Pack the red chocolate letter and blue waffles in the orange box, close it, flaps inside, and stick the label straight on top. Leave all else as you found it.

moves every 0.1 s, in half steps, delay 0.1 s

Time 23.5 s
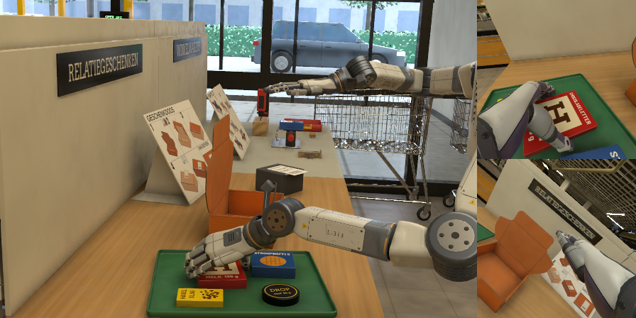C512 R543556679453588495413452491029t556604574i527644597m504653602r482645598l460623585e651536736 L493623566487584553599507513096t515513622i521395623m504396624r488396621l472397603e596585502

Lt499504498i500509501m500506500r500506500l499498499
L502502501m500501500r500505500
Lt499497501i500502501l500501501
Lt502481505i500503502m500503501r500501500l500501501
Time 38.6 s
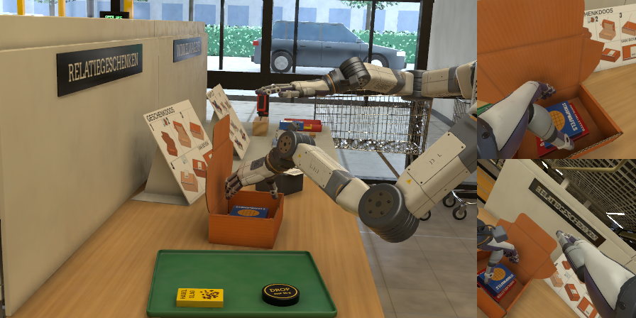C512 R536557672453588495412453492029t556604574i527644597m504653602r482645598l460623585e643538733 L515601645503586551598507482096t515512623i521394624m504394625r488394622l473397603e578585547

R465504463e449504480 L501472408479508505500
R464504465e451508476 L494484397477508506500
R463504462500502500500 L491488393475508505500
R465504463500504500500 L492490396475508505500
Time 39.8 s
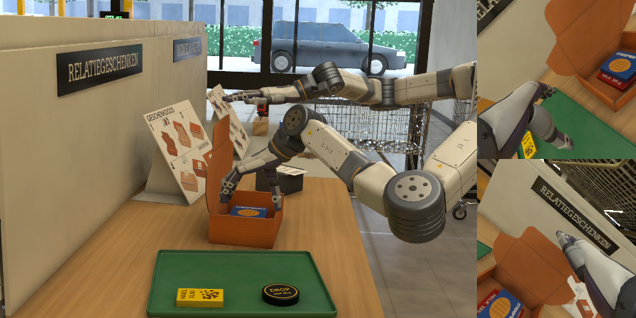C512 R514559650453588498412453497029t556604574i527644597m504653602r482645598l460623585e613544715 L511592582495600505593506463096t515512623i521394624m504394625r488394622l473397603e577568504

R496502498
hold
hold
Li500502501
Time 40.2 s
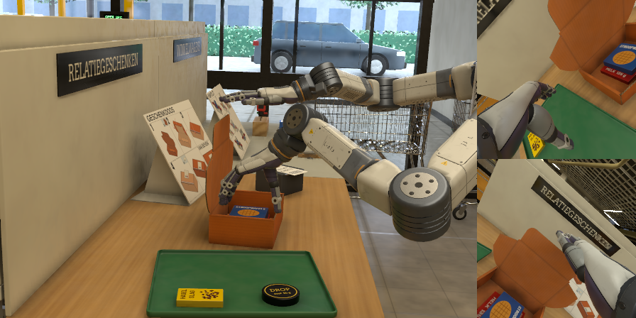C512 R513560650453588499412453497029t556604574i527644597m504653602r482645598l460623585e611544713 L511591580495600502593506463096t515512623i521394624m504394625r488394622l473397603e578566500

Lt515492503i501494498m500497500r500499499
Lt547462498i503481490m501488497r499492497l498497498
Lt559432480i504473483m501472492r498485494l496495497
Lt538413460i505470477m501465484r496471484l492487490
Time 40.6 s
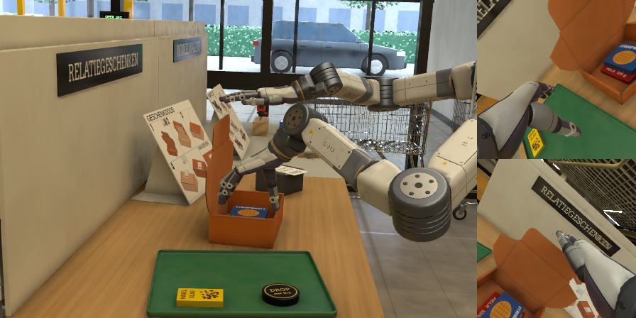C512 R513560649453588499412453497029t556604574i527644597m504653602r482645598l460623585e611544713 L511591579495600502593506463092t550491624i523383619m504385624r487388620l472397603e578566500

Lt496420455m500473484r496474483l490482484
Li502489488l492486487
Lm500492493r499491491l495493492
Lt489493497i500497496m500495495r499494494l498497496
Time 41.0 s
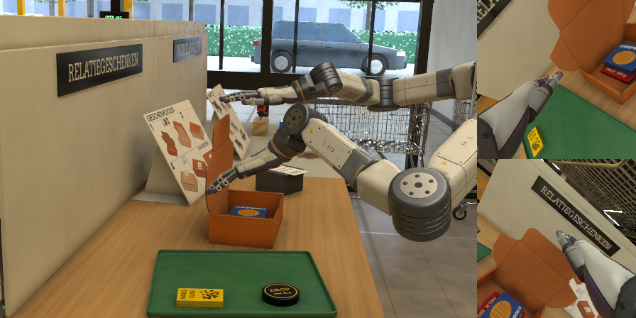C512 R513560649453588499412453497029t556604574i527644597m504653602r482645598l460623585e611544713 L511591580495600502593506463032t566403577i527359600m504353608r483361603l463382591e578566501

R495502497 Li500497496m500496496l499500499
R474522481 Ll499497497
R453544466 Ll499496495
R462554469 Ll499496495
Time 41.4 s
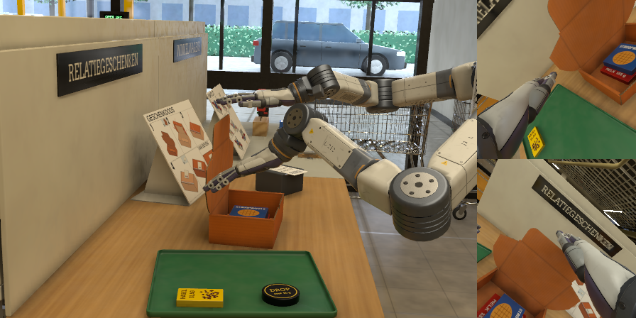C512 R510562647453588499412453497029t556604574i527644597m504653602r482645598l460623585e610545712 L511591580495600502593506463028t555396574i526359601m504347602r482355597l461380589e578566501

R488546484e496520486
R514530496e511514506
R528514499e513510509
R531512496e513510509
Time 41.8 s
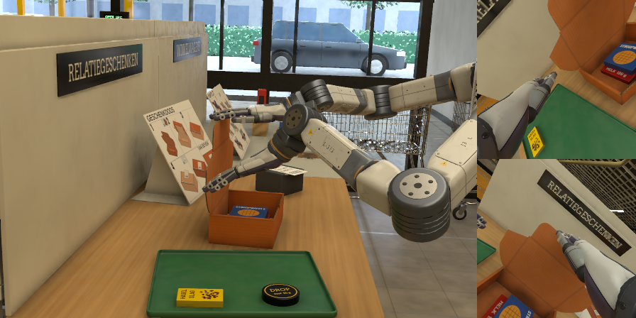C512 R507570644453588499412453497029t556604574i527644597m504653602r482645598l460623585e608549707 L511592579495600502593505463028t555396574i526359601m504347602r482355597l461380589e578566500

R531516494i500500499
R528522494
R531528496i500498502
R534538495i500499502
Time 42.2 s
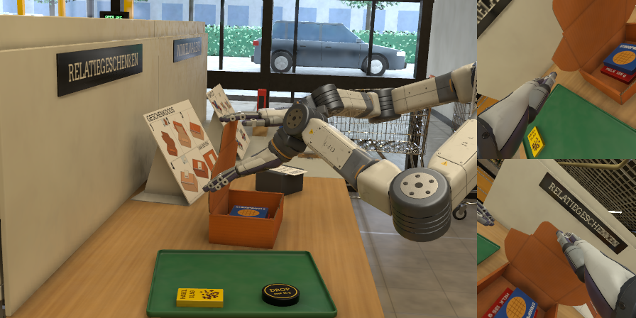C512 R514572643451587499413451497030t556604574i527646594m504653602r482646596l460625582e611552709 L511591579495600502593506463028t555396574i526359601m504347602r482355597l461380589e578566501

R537550495m500501500
R535564498i500497504m500501500
R528576503i500494507
R517586507m500496505r500496505l500495506e522524505
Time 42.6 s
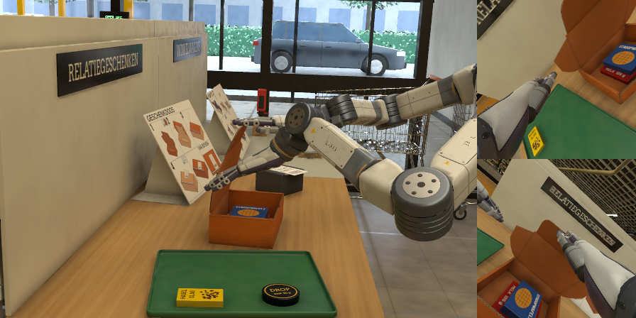C512 R522577641447585500415447496034t556604574i527649590m504658597r482649592l460628579e615557711 L512591579495600502593506463028t555396574i526359601m504347602r482355597l461380589e578566500

R502588510i500492510r500495506l499494507e515520501
R484566512i500495506m500497503r500496505l499493507e506514497
R486552513i499495506r500497503l499495506e505512496 L499500502
R521518525498500492500i498496504l501500500 L490502502
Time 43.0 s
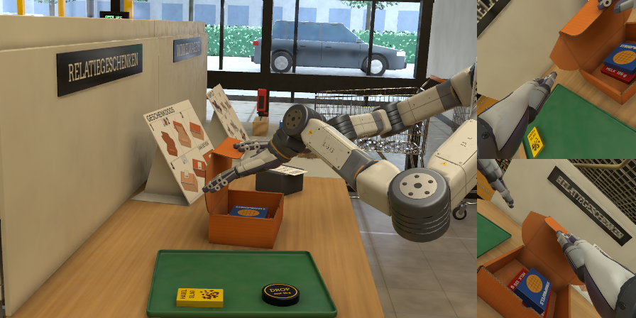C512 R523591642451587499413451496029t556604574i528642598m506655600r483646597l460620588e619562711 L511591579495600502593505463028t555396574i526359601m504347602r482355597l461380589e578566500

R560490541498502490500m498497504l500503497 L478508502
R574474562498502487500i499501499r498498502 L471510503
R567474574499502486500i500503498m498498503r498498502l500502498 L473510504
R545482590500502484500i500503497e560442561 L472510501
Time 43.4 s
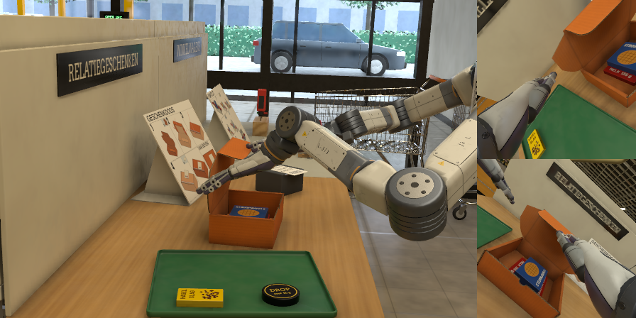C512 R532590649454589498411454496028t556604574i526640600m505654602r483644598l460622586e627559718 L508593580495600502593505463028t555396574i526359601m504347602r482355597l461380589e577567502

R523494601500500482500 L472510501
R511500608500500482500i500500499r500502498 L471508503
R506502612500500482500i500499500m498497503r501503498 L470508505
R500502611500500484500i501503496m499499501r501502498 L470508505
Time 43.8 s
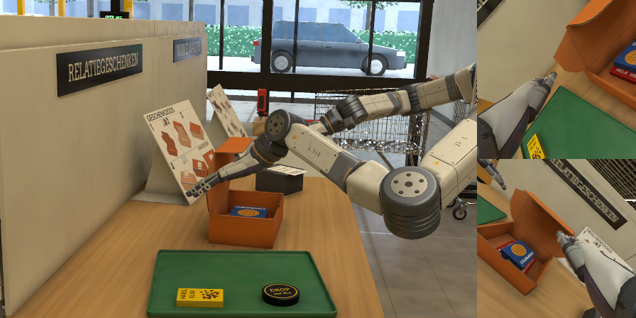C512 R540588669464593499407464496028t556604574i526641601m504653602r481643600l460623585e639548729 L502594580495600502593505463028t555396574i526359601m504347602r482355597l461380589e575567505

R493502607500500484500m501501498 L472506506
R481504603500502482500 L474506507
R466510598500502482500i500503496r500499500e491468504 L473506508
R447516587500500482500i500499500m500501499r500499500 L470506509
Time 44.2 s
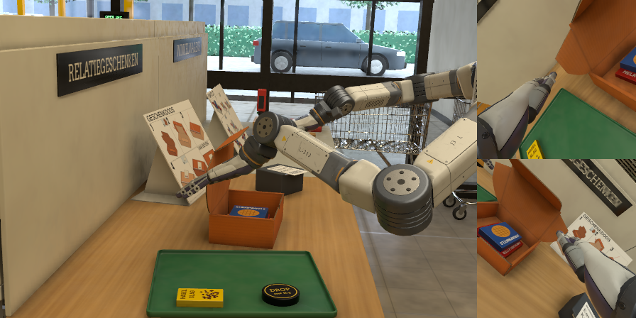C512 R539588691476597499403476496027t556604574i527641601m504653603r483642601l460623585e646540733 L496596581495600502593505463028t555396574i526359601m504347602r482355597l461380589e573567509

R428520572500500482500i500503496r500504495 L472504510
R411524543501500485500 L472504510
R400526517502500488500 L472504510
R394526500501500489500 L472504510
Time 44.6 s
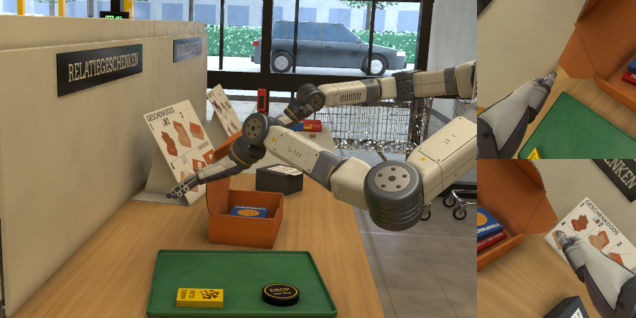C512 R523593707489599499401489496028t556604574i526640601m504654602r483642602l460623585e634538730 L490597584495600502593505463028t555396574i526359601m504347602r482355597l461380589e571567513

R398524496500500491500 L476504510
R437516496i500499500 L485502508
R477506497i500503496
R500500500r500499500
